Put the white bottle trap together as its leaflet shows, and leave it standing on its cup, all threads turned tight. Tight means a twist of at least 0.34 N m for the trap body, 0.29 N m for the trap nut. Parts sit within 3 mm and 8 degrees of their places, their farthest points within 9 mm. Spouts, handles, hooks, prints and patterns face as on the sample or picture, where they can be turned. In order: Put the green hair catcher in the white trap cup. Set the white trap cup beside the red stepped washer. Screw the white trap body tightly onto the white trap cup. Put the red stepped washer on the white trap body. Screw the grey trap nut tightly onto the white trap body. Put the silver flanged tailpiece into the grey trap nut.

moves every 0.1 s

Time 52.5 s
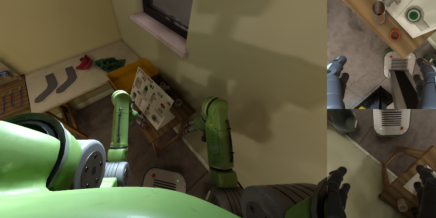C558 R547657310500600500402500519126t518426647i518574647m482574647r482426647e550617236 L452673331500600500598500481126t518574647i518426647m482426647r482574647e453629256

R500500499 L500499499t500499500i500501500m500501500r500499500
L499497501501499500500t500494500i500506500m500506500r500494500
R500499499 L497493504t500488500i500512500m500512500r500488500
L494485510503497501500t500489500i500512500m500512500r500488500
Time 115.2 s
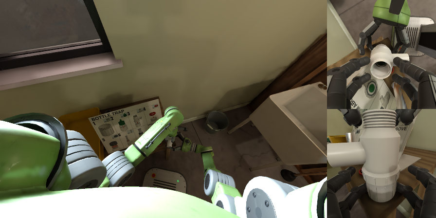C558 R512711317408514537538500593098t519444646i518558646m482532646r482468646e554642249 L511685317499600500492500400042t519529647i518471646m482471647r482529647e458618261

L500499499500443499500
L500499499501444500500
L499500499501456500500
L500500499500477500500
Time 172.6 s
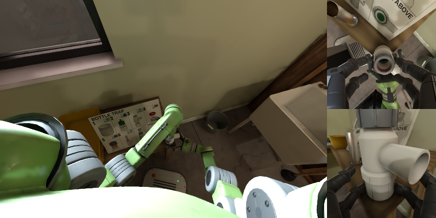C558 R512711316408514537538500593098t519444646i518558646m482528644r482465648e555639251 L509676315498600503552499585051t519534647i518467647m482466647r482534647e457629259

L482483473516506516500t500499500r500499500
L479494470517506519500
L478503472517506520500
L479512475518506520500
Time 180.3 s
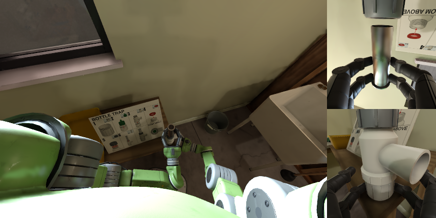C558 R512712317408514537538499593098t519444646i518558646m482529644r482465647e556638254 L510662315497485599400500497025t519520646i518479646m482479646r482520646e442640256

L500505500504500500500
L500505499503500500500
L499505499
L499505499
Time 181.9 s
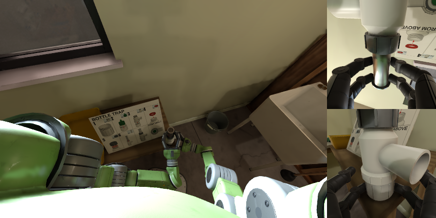C558 R512712317408514537538499593098t519444646i518558646m482529644r482465647e556638254 L510674315497481598400500497024t519520646i518479646m482479646r482520646e448642256

L499516499
L499514499
L499511499
L499508500
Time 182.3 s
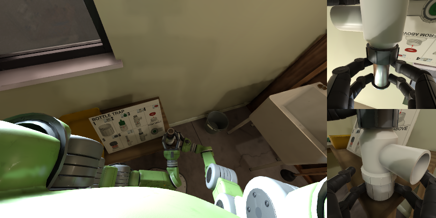C558 R512712317408514537538499593098t519444646i518558646m482529644r482465647e556638254 L511677315497481598400500497024t518520646i518480646m482480646r482520646e451643256

L499506500t500476489i500534483r500467483
L499504500
L499502500
L499501500
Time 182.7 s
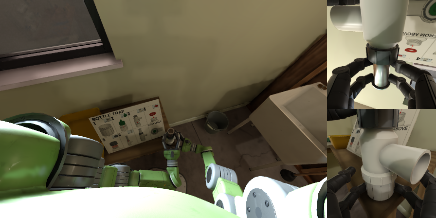C558 R512712317408514537538499593098t519444646i518558646m482529644r482465647e556638254 L511677315497481598400500497024t518520646i518480646m482480646r482520646e451643256

L499500499
L499499499
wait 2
L499500499
Lt500481493i500527489m500526489r500474489
Lt500494498i500510497m500509497r500491497
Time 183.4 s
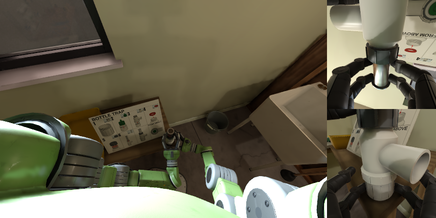C558 R512712317408514537538499593098t519444646i518558646m482529644r482465647e556638254 L510677315497482598400500497026t518521646i518479647m482479646r482520646e450643256

Lt500501500i500499500m500499500r500501500
L500500499t500501500m500499500r500501500
L500500499500499500500t500502500i500499500m500499500r500501500
Lt500502500i500499500m500499500r500502500
L500500498t500505500i500495500m500495500r500506500
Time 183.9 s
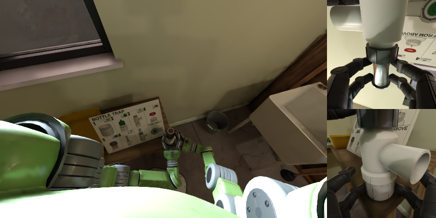C558 R512712317408514537538499593098t519444646i518558646m482529644r482465647e556638254 L510677315496482598400500496031t518523646i518477647m482477646r482523646e451643255

L500499494t500511500i500489500m500489500r500512500
L500497490t500511500i500488500m500488500r500512500
L500496485t500508500i500492500
L500493480m500496500
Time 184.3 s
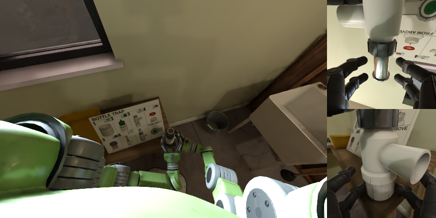C558 R512712317408514537538499593098t519444646i518558646m482529644r482465647e556638254 L511676310496482598400500496054t518535647i518465647m482465646r482535646e451643256

L501488476
L501483473
L501481473i500499500
L501481474
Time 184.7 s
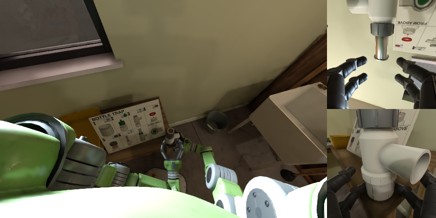C558 R512712317408514537538499593098t519444646i518558646m482529644r482465647e556638254 L511669300496482598400500496055t518536647i518465647m482465646r482536646e449643257

L501485480
L501490487
L500495494
hold
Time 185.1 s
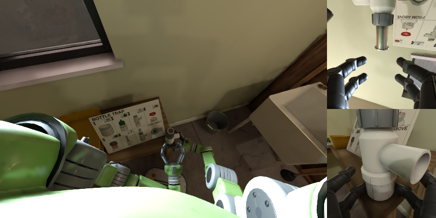C558 R512712317408514537538499593098t519444646i518558646m482529644r482465647e556638254 L511666295496482598400500496056t518536647i518464647m482465646r482536646e449643257

hold
Rt500502500i500501500m500474491r500531490
Rm500519502r500480500
hold
Rm500520501r500480499
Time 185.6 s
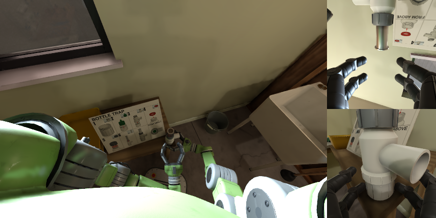C558 R512712317408514537538499593097t519446646i518558646m482539646r482454648e556638254 L511666295496482598400500496056t518536647i518464647m482465646r482536646e449643257

Ri500501500m500519499r500486498
Rm500509499r500497499
Rm500502500r500502499
Rr500504500
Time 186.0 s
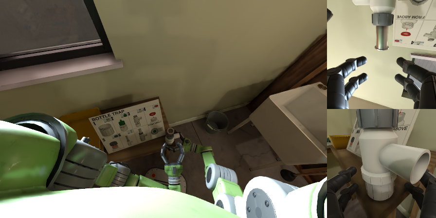C558 R512712317408514537538500593097t519446646i518559647m482553646r482446646e556638254 L511666295496482598400500496056t518536647i518464647m482465646r482536646e449643257

Rm500497501
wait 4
R499500500
hold
hold
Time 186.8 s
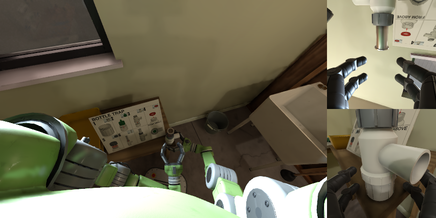C558 R512712317408514537538500593097t519446646i518559647m482551646r482447646e556638254 L511666295496482598400500496056t518536647i518464647m482465646r482536646e449643257

hold
R504499497t500494500i500501500m500509500r500493500
R510499495t500493500i500502500m500510500r500492500
R516498493
R520497492
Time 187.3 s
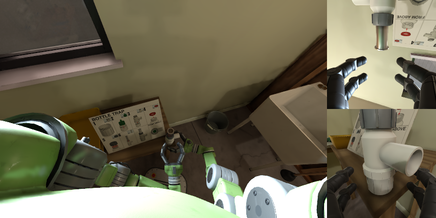C558 R516711315408514537538499593105t519440646i518560647m482560647r482440647e557638253 L511666295496482598400500496056t518536647i518464647m482465646r482536646e449643257

R525497489
R530497487
R532497486
R530497487
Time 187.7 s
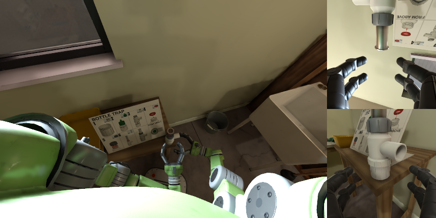C558 R528710310408514538538499593106t519439646i518561647m482561646r482439647e561638251 L511666295496482598400500496056t518536647i518464647m482465646r482536646e449643257

R522498490
R515499494
R507499497
hold
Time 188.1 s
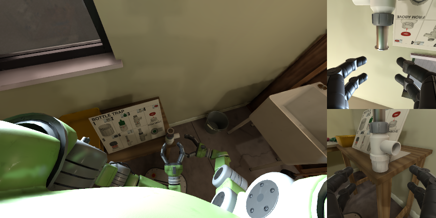C558 R535710308408514538538500593106t519439646i518561647m482561646r482439647e563638251 L511666295496482598400500496056t518536647i518464647m482465646r482536646e449643257

hold
hold
hold
hold
